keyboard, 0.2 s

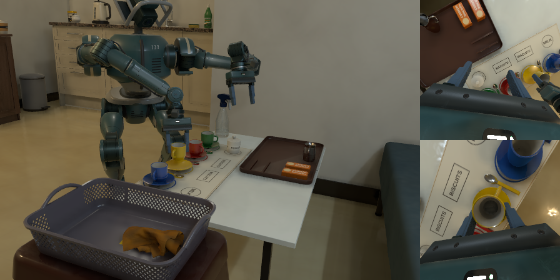R -106 461 1282, 11 94 -32, -95 0 -30, 58. L 144 288 1394, 15 94 -30, -89 0 -46, 78. Base. Camera 543, 1 31 95, 100 -4 0

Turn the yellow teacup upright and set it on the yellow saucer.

R> d1 f10 w2 x8
